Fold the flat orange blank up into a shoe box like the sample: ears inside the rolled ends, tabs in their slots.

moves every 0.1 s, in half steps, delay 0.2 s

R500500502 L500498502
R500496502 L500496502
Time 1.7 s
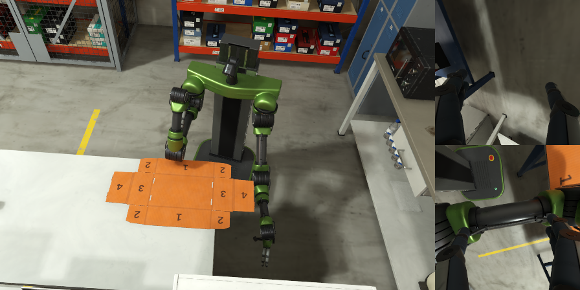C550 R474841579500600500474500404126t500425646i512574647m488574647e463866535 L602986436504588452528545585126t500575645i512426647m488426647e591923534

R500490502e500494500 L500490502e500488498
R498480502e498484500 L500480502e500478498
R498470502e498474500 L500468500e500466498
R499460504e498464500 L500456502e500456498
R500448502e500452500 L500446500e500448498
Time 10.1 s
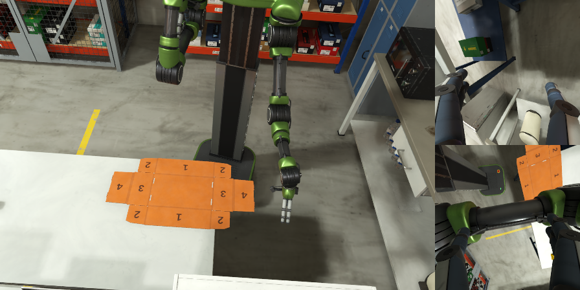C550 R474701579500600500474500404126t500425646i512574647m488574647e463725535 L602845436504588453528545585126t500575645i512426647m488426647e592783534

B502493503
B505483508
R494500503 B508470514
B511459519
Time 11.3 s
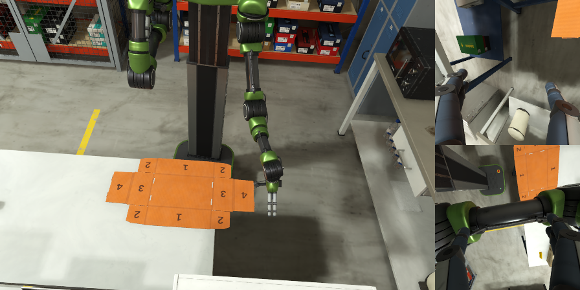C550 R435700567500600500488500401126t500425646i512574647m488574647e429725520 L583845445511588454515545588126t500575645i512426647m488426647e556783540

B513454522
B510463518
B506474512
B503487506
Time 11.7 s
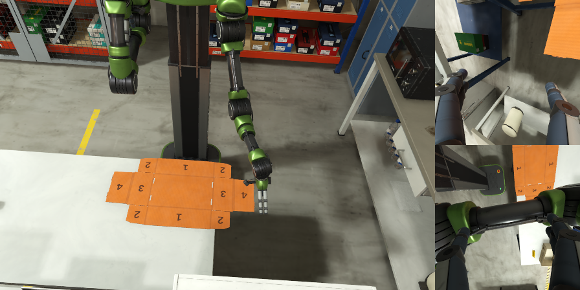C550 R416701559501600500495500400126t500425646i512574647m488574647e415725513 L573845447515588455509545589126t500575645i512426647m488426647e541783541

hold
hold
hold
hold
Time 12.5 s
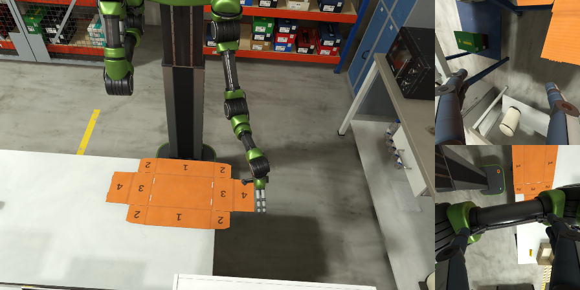C550 R414700557500600500497500400126t500425646i512574647m488574647e413725512 L572845448515588455507545589126t500575645i512426647m488426647e539783541

hold
R501500504502500502500t500501500i500499500m500499500 L501498504
R492504503513506504500t500509500i500491500m500491500 L492498503
R482510499528510510500t500512500i500488500m500488500 L482500505500498502500
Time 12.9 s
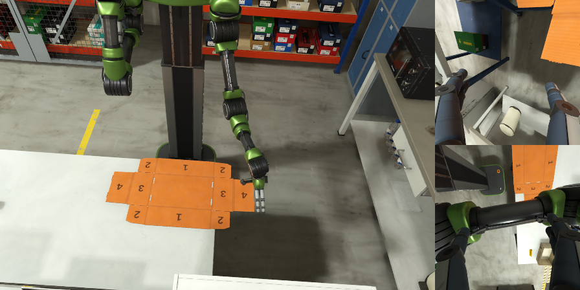C550 R413700557500600500497500400126t500425646i512574647m488574647e413725512 L572845448515588455507545589126t500575645i512426647m488426647e538783541

R467518493551520519500t500511500i500489500m500489500 L466504505499496504500
R453526485573526530500t500510499i500490499m500490499 L454510507499494506500
R442528478593528539500t500502500i500499500m500499500 L444516506499494506500
R438526475602524546500t500513501i500490501m500490501 L441518509501494508500
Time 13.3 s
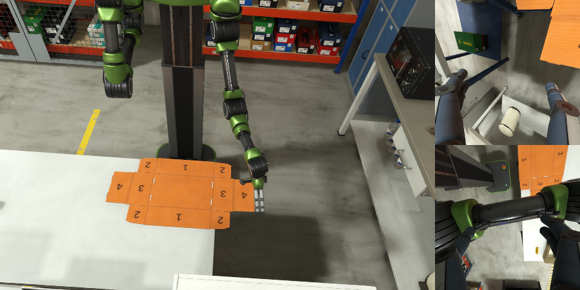C550 R410702557494598518490517402106t500438646i512561647m488561647e411737514 L569846449514588455505545589126t500575645i512426647m488426647e537784542

R437520471606516547500t500502500i500499500m500499500 L439520511501494508500
R437514467608508549500t500512501i500490501m500490501 L439520513501492508500
R437506457608500547500t500499499i500500499m500500499 L440518515501492508500
R437502443610492545500t500508500i500494500m500494500 L440518515501492508500
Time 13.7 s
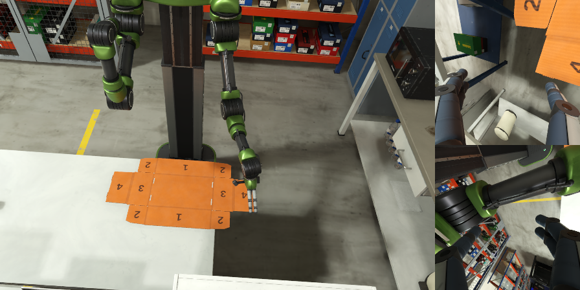C550 R400705553478570568468561428091t500446646i512554647m488554647e407764526 L560849449512589456500545589126t500575645i512426647m488426647e534786544

R437502426609484543500t500496499i500503499m500503499 L440518517501492508500
R436506408611474538500t500496499 L440520517501494508500
R435514390610466532500 L442518519503494508500
R437524374609460526500 L442518519503494508500
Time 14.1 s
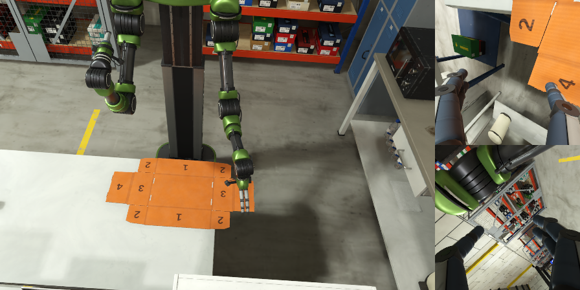C550 R390704544464510593451582472086t500449646i512552647m488552647e406783543 L550853452511589457494544590126t500575645i512426647m488426647e530788546

R439540359606454519500 L443518523503492508500
R441554349603450511500 L441518523503492508500
R447572346597448502500 L441518525503492508500
R452586349590450497500 L443518525505492507500
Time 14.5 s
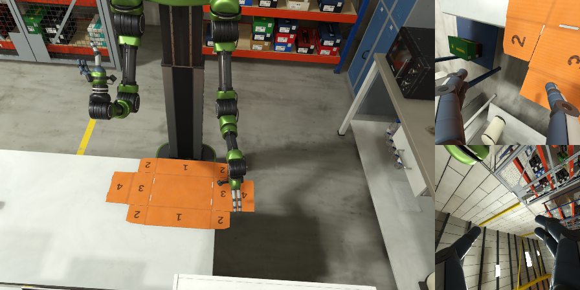C550 R380707523448452571440579510092t500445645i512554647m488554647e406796560 L540856454509591459489542590126t500575645i512426647m488426647e527790548

R461600356584452492500 L443518526505494507500
R466610362579454486500 L445518526505494507500
R473620371574454483500 L446518528505494507500
R476628378572456479500 L446518530507492507500
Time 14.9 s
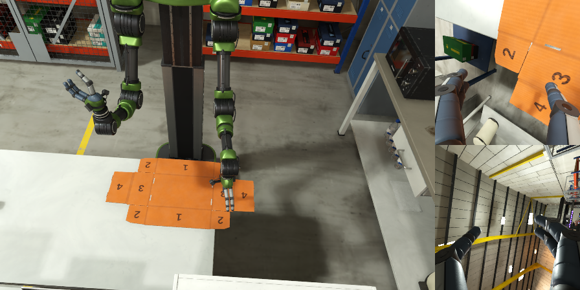C550 R372720497435428523435569531092t500445645i512554647m488554647e407801572 L531859458507592461484540590126t500575645i512426647m488426647e524792550

R484638389569458476500 L446516532507492507500
R489644397567462472500 L446516534507492507500
R495652408564464470500 L446516534507494507500
R500656417562466469500 L449516536507494507500
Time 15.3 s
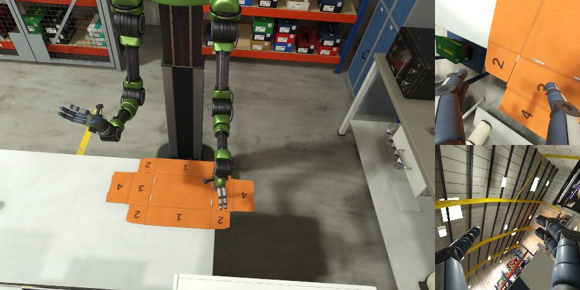C550 R368742476427436478433562541092t500445645i512554647m488554647e408804581 L522862462505593465478536591126t500575645i512426647m488426647e522794553

R506664428562466465500 L449516536507494507500
R511668438561468463500 L451514538507492505500
R517672449561470463500 L449514540509494505500
R522674460561474461500 L451514541509494505500
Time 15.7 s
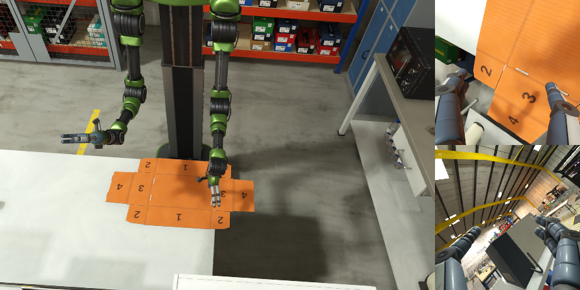C550 R368768461425462446435557550092t500445645i512554647m488554647e409806587 L514865468503595468474531591126t500575645i512426647m488426647e519795556

R528674474561476461500 L451514541509494505500
R534674485561478459500 L453514541509494505500
R538676498563480458500 L454514543511494504500
R546674509562482457500 L454514543511494504500
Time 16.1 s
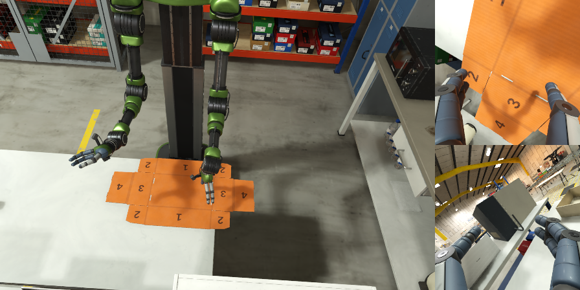C550 R372797454430499428439552559092t500445645i512554647m488554647e409806591 L506867474502596473470526592126t500575645i512426647m488426647e517797559

R552670525564484454500 L454512545511494504500
R558666538566488454500 L456512547510494503500
R562660554568490454500 L457512549510494503500
R566654567570492455500 L459512549510494503500
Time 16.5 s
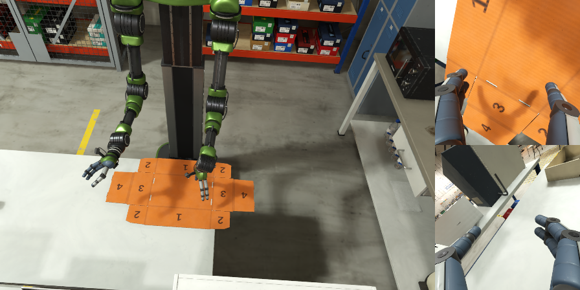C550 R379827455442540429444543570092t500445645i512554647m488554647e410807594 L498870481501598479466520592126t500575645i512426647m488426647e515798562

R571642583574494455500 L459510549511494504500
R575632596576498454500 L461510550510494503500
R579614612580500456500 L461510552512494502500
R581596626585502457500 L463510552512496502500
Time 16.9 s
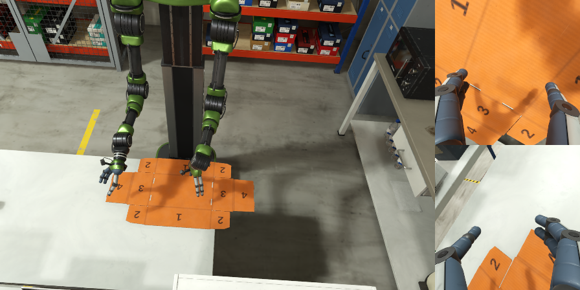C550 R390853466459577450449526582092t500445645i512554647m488554647e410807595 L491872488500599485463514592126t500575645i512426647m488426647e514800565

R580568634587504461500 L465508552512496502500
R574544635586506465500 L469508549510496503500
R559522613571506475500 L476506540508496501500
R540506583552504484500 L484504529506498501500
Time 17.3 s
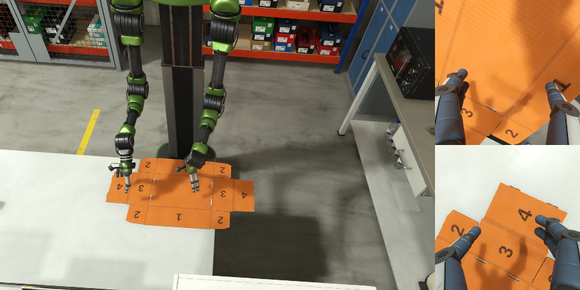C550 R403869487479597492453497588092t500445645i512554647m488554647e410807593 L485874497499600491460508591126t500575645i512426647m488426647e513801569

R523498547529502492500 L490500516
L497500508
R503498508
hold
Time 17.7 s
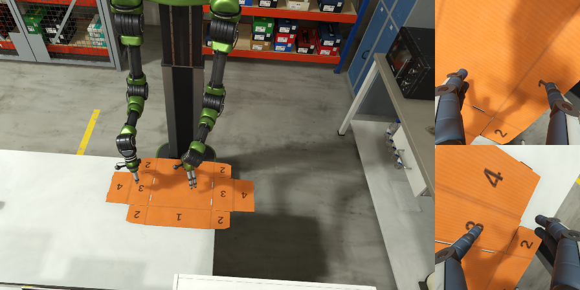C550 R410871501488597520454477586092t500445645i512554647m488554647e410806591 L482874501499600494459505591126t500575645i512426647m488426647e512802570

hold
hold
L500498502
R500498502
L501498504
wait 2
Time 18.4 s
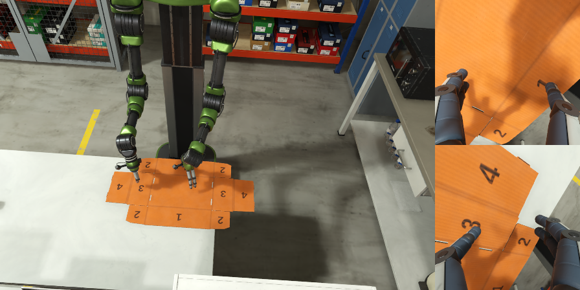C550 R410871501488597521454476586092t500445645i512554647m488554647e410806591 L482874501499600495459504591126t500575645i512426647m488426647e512802570

L500498502
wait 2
R501518504 L500518500504502499500
R501538504502502500500 L500536500508504497500
R501552506 L500550498510504497500
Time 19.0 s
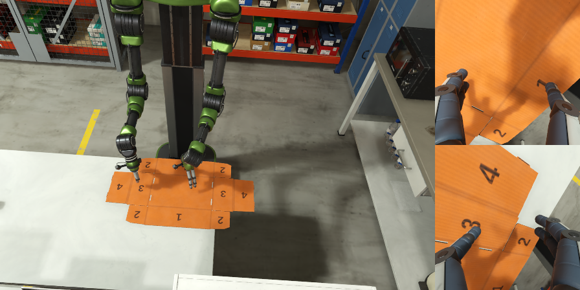C550 R410871501488597521454476586092t500445645i512554647m488554647e410806591 L482875501499600495459504591126t500575645i512426647m488426647e512801570

R500552502 L500552498508504497500
R500546502 L500546500
R501538506 L501538504
R495524523 L495524521
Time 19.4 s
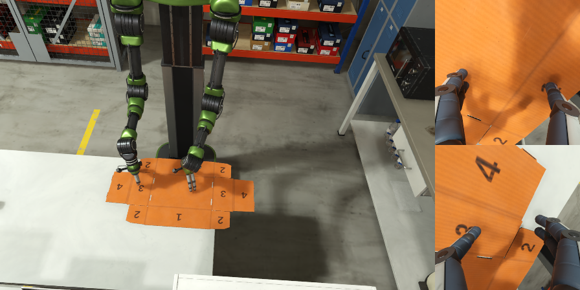C550 R410879501489597522455475586092t500445645i512554647m488554647e410806590 L482883501500600500461500592126t500575645i512426647m488426647e511799564

R487516546500500500500 L488514544
R475516578t500499501 L477514576502498500500
R467514604504498501500 L468514602i500502501m500502501
R461514621 L463514619500498500500
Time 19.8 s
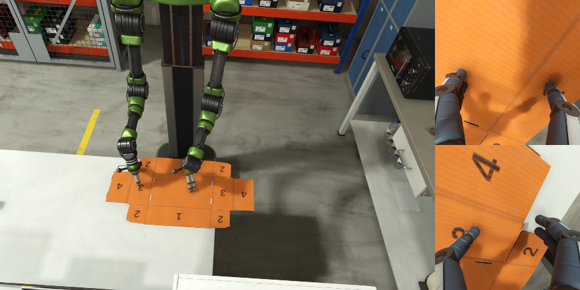C550 R408881505490598519455478587094t500443644i512554647m488554647e410807595 L481884505500600500461500592126t500574646i512424646m488424646e511800567

R458514629508496503500t500504502 L462514627i500505502m500505502
R459514631t500506502 L460514629500498500500
R460512627510496503500t500507502 L462512625i500506503m500506503
R466512612t500509502 L468512610t500501500i500507503m500507503
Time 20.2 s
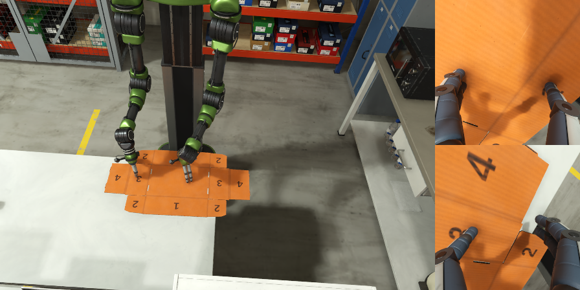C550 R402881523490598517454480587098t500439645i512554647m488554647e412807612 L474884523500600500460500592126t500574646i512423645m488423645e513805583

R471512593t500510502 L475510589t500501500i500508503m500508503
R483512563t500511502 L484510559i500509503m500510503
R489514538t500511501 Li500510503m500510503
Rt500512501 Li500510504m500510504
